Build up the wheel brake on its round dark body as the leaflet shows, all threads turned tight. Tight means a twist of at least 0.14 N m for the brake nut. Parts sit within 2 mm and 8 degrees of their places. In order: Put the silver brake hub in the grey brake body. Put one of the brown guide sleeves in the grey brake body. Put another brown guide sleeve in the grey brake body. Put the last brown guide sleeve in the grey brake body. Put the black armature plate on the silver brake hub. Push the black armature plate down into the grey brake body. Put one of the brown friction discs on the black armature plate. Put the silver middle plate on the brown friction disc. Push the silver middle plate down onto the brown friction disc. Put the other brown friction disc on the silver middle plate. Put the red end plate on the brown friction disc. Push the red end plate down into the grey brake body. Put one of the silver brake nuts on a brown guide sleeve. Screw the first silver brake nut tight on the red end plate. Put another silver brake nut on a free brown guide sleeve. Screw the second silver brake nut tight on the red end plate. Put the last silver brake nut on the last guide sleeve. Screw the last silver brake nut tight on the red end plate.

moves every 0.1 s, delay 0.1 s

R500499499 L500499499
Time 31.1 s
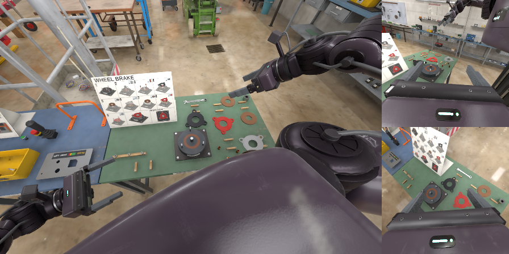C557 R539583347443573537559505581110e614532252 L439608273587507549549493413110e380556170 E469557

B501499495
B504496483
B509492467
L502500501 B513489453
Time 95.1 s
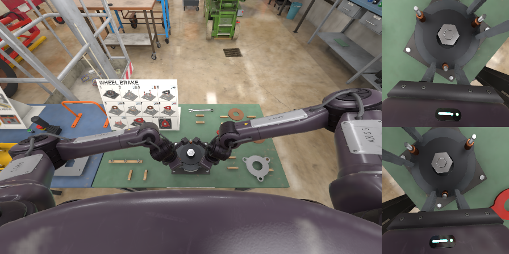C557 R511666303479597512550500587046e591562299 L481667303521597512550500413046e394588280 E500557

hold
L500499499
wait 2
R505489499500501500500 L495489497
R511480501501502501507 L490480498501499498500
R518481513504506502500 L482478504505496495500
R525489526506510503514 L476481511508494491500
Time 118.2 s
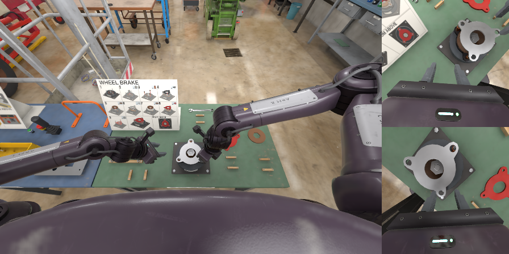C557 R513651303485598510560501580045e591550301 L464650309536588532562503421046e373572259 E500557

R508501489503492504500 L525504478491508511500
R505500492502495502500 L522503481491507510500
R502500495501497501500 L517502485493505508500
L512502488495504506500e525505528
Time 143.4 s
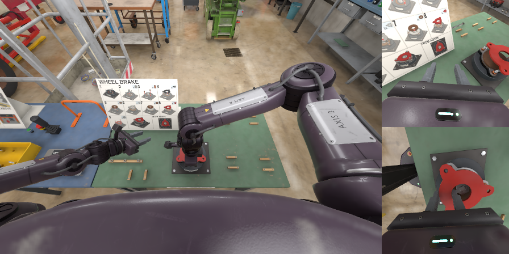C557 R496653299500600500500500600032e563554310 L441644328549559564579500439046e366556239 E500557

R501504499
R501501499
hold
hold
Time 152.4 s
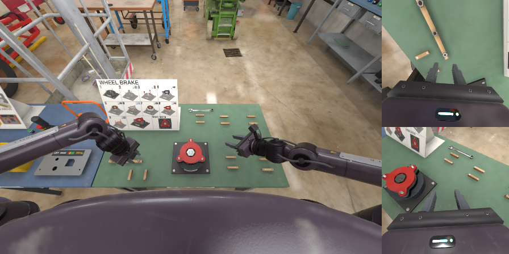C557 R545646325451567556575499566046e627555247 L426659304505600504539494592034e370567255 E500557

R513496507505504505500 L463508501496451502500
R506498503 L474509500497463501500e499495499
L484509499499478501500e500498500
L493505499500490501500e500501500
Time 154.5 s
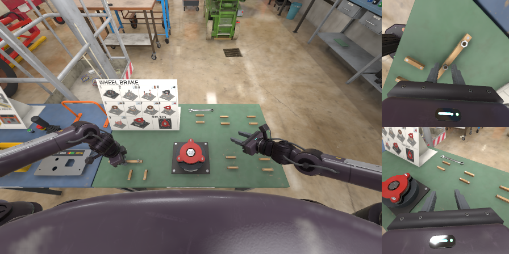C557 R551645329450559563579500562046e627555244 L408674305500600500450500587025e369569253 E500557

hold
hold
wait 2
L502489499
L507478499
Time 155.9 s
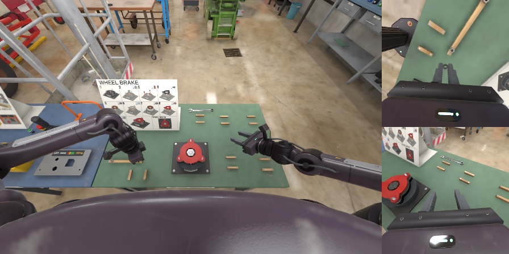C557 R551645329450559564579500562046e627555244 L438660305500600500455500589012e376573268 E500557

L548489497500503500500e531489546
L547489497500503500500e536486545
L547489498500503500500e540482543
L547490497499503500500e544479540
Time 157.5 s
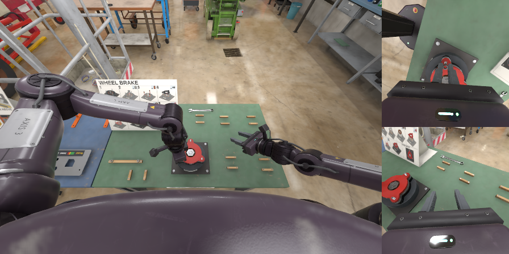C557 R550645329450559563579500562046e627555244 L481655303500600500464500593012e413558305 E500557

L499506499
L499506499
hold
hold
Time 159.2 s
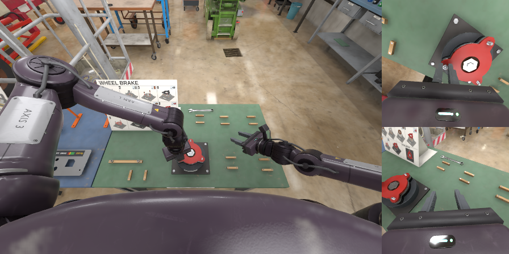C557 R551645329450559564579500562046e627555244 L481658304500600500594500533012e419549307 E500557

L499500498500552499500
L499500498500552500500
L499500498500552500500e507492501
L499500498500551500500e501497500
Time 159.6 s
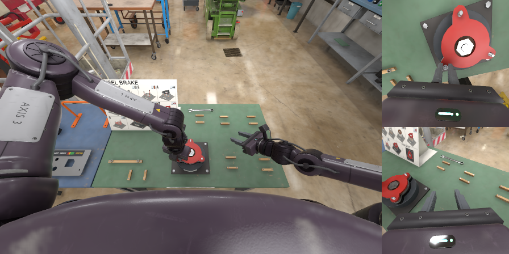C557 R550645329450559563579500562046e627555243 L481658304500600500590500456012e423542308 E500557

L499499498500551500500e499501500
L499499498500552500500e499500500
L499499498499552500500e499501500
L499499498499551500500e499500500
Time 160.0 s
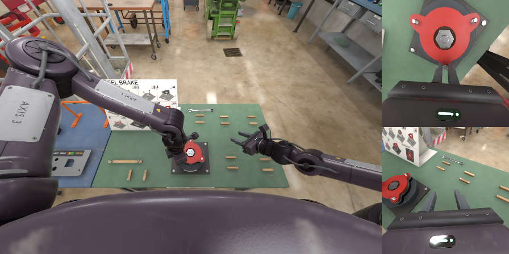C557 R550645328450559563579500562046e627555243 L481657303500600500532500405012e423541308 E500557

L499499498500551500500e499500500
L499499498500552500500e501499500
Re499499505 L499499498500552500500e500501500
L499499498500551500500e501500501
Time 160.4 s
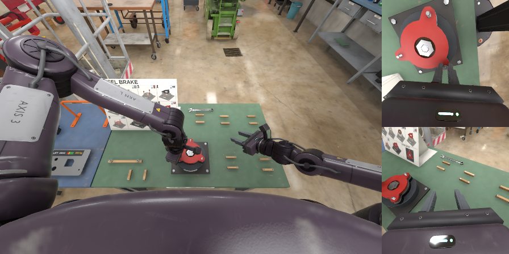C557 R550644328450559563579500562046e627555243 L481657303500600500455500410012e423541308 E500557

L499499499499551500500
L499499499499548500510
L499499499500531500508
L499499499500513500500
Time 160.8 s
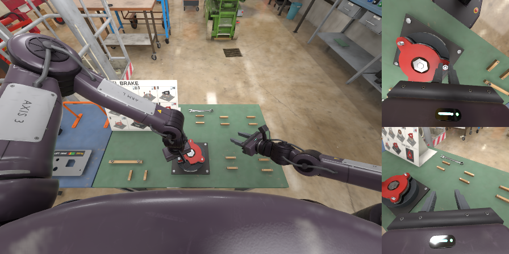C557 R550646329450559564579500562046e627555244 L481659303500600500407500462012e425540308 E500557

hold
hold
hold
hold
hold
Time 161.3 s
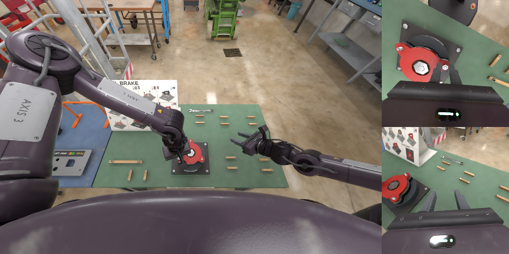C557 R550646329450559563579500562046e627555244 L481659304500600500405500468020e426539308 E500557

hold
hold
hold
L498500498
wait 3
L499499499500478500500
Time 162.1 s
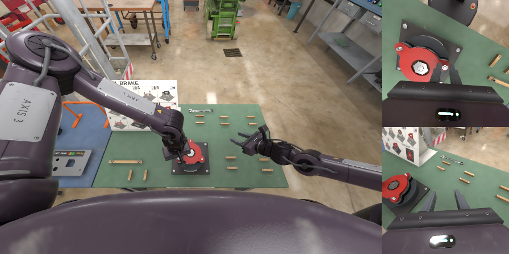C557 R550646329450559563579500562046e627555244 L481659303500600500405500468020e426539308 E500557

L499499499500456500500
L499500500501448500500
L499500499501448500500
L499500499500448500500
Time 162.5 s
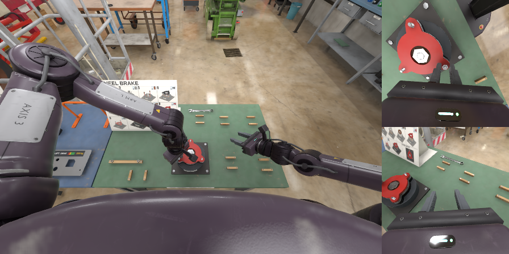C557 R550646329450559563579500562046e627555244 L481659303500600500451500413020e421545308 E500557

L499499499500447500500
L499499499500447500500e493513499
L499500499500448500500
L499500499500448500500
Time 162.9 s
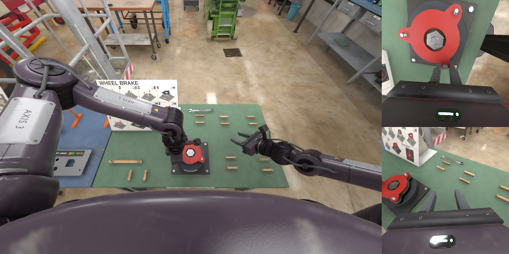C557 R550645329450559563579500562046e627555244 L481658304500600500519500402020e418549307 E500557

L499499499501447500500
L499500499500447500500
L499500499500448500500e497511498
L499500499500448500500
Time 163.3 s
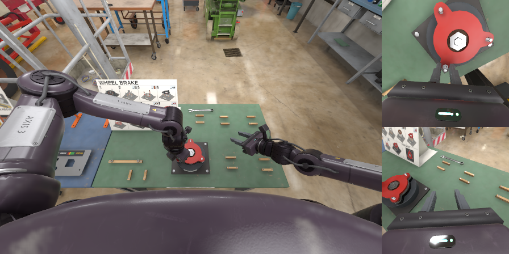C557 R550645329450559563579500562046e627555244 L481658304500600500584500445020e415556306 E500557

L499499498500447500500
L499499499500447500500
L499500499500448500500e499508498
L499500499500448500500e504498501
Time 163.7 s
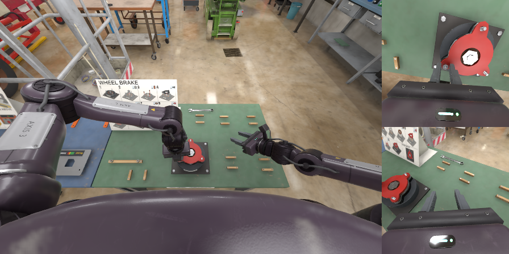C557 R550645329450559563579500562046e627555244 L481658303500600500597500522020e413561304 E500557

L499499499501448500500
L499499499500447500500e501500500
L499500499500447500500e501498501
L499499499500447500500
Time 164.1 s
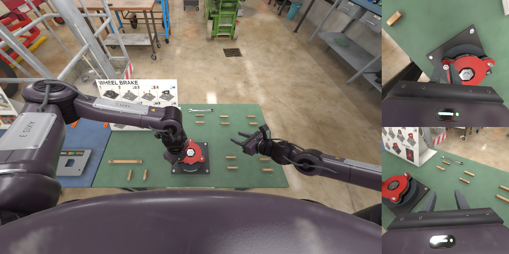C557 R550645329450559564579500562046e627555244 L481658304500600500552500586020e412561304 E500557

L499500498500448500500e502499501
L499500499500448500500e502498501
L499499499500448500500e501501500
L499500499500447500500e501498501
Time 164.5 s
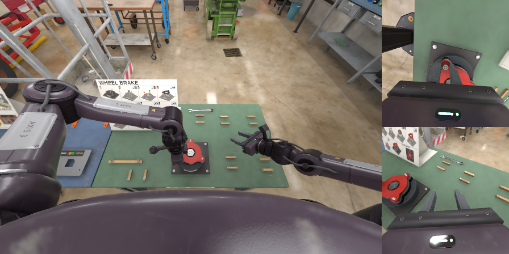C557 R550645329450559564579500562046e627555244 L481658303500600500475500597020e413561304 E500557

L499499499500451500480
L499499499500468500500
L499500499500487500500
hold
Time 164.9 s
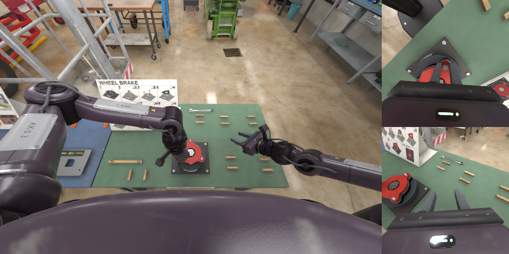C557 R550645329450559563579500562046e627555244 L481658303500600500426500567020e413562304 E500557

hold
L499499499500500500500
hold
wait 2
L499500499500522500500e502491503
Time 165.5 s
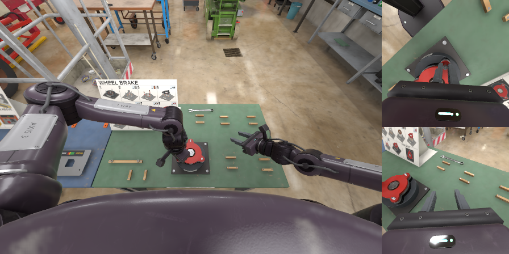C557 R550645329450559563579500562046e627555244 L481658303500600500425500566012e413562304 E500557

L499500499500544500500
L499500499500552500500
L499500498500553500500
L499500498500553500500e506486504
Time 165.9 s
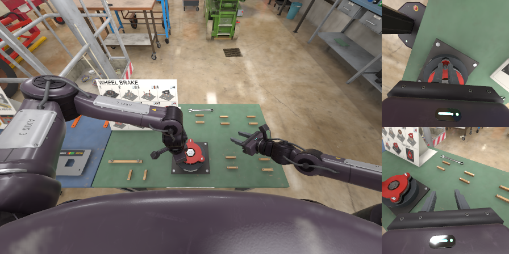C557 R550645329450559563579500562046e627555244 L481658304500600500468500595012e414558305 E500557

L499500498500552500500
L499500498500552500500
L499500498500553500500
L499500498500553500500e508486503
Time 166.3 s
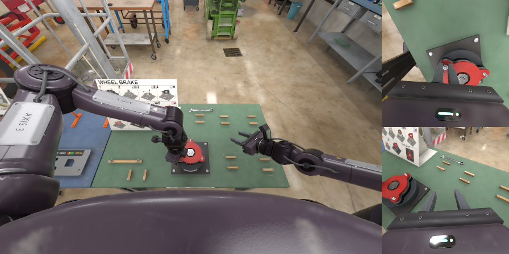C557 R550644329450559563579500562046e627555243 L481657304500600500546500589012e416552306 E500557

L499500498500552500500
L499500498500552500500
L499500498500553500500e510485502
L499500498499553500500
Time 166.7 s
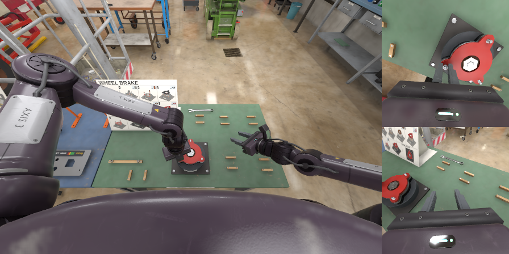C557 R550645329450559564579500562046e627555244 L481658304500600500596500529012e419547307 E500557

L498500498499552500500
L498500498500552500500e502497500
L498499498500553500500
L498499498500553500500e499501500
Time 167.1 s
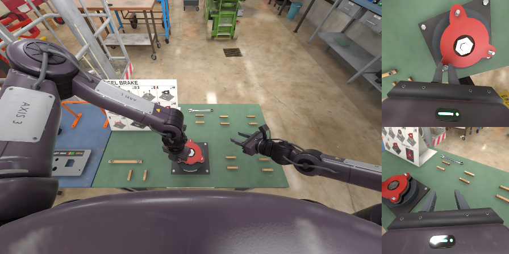C557 R550645328450559563579500562046e626555243 L481658304500600500587500451012e422542308 E500557

L498499498500552500500
L498499498500552500500e499503500
L498500498500553500500
L498500498500553500500e499501500
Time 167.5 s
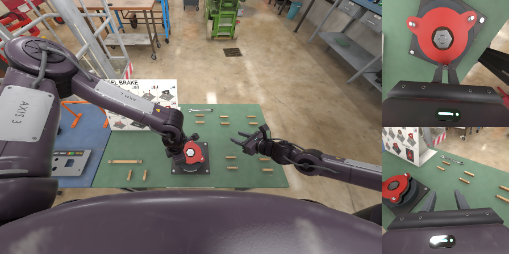C557 R550645328450559563579500562046e626555243 L481658303500600500525500403012e423542308 E500557

L498500498500552500500e501501500
L498500498500552501500e501502501
L498500498500553501500
L498500498500552500500
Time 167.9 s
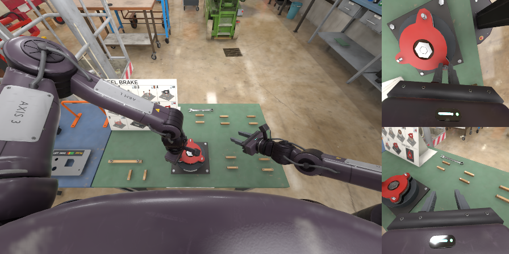C557 R550645329450559564579500562046e626555244 L481658303500600500440500420012e424541308 E500557

L498499498500549500510
L498499499500532500508
L498499499500513501500
hold
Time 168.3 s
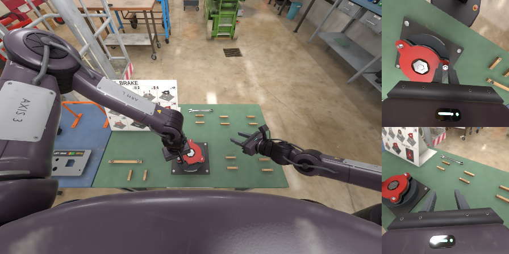C557 R550646328450559563579500562046e626555244 L481658303501600500406501467012e426538308 E500557

L498499499500500500500
hold
hold
hold
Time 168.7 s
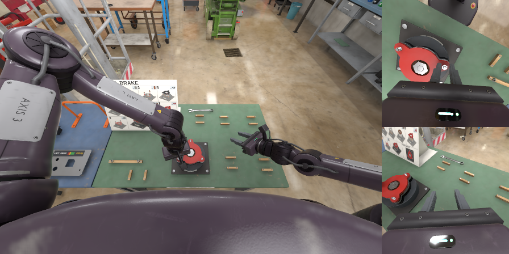C557 R550645329450559564579500562046e627555244 L481658303500600500405500468020e427538308 E500557

L500500499
hold
hold
hold
L499499499500478500500
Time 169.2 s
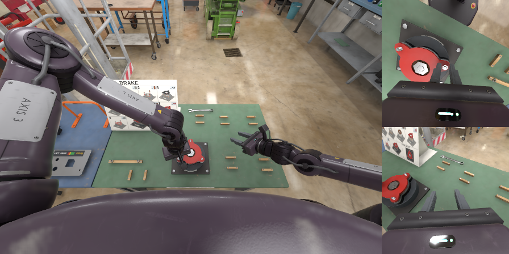C557 R550646329450559563579500562046e627555244 L481658303500600500405500468020e427538308 E500557

L499499499500455500500
L499500499500448500500
L499500499500448500500
L499500499500447500500
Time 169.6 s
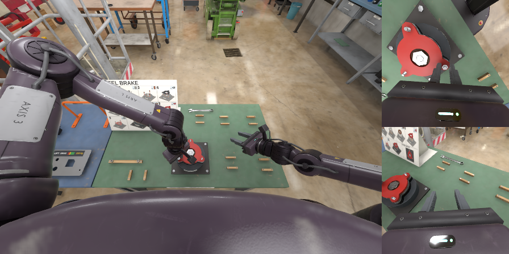C557 R550645329450559563579500562046e627555244 L481658303500600500434500424020e423542308 E500557

L499500499500447500500
L499500499500448500500
L499499499501448500500e493512499
L499499499501447500500
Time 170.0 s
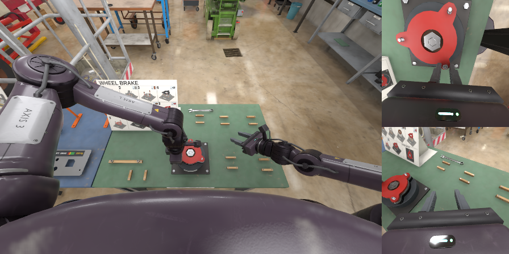C557 R550645329450559563579500562046e627555244 L481659303500600499509499400020e418550307 E500557

L499500498500447500500
L499500499500448500500
L499500499500448500500
L499499499500448500500e497509498
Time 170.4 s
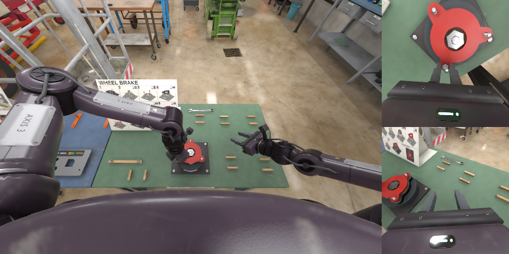C557 R550645329450559563579500562046e627555244 L481658303500600500578500437020e415555306 E500557

L499499499500447500500
L500499499501447500500
L499500499501448500500
L499500499500448500500e500505499
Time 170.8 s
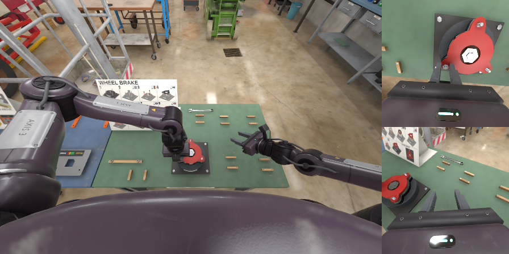C557 R550645329450559563579500562046e627555244 L481658303500600500599500512020e413560305 E500557

L499500499500447500500e502498501
L500499499500447500500
L499499499500448500500e502498501
L499500499500448500500
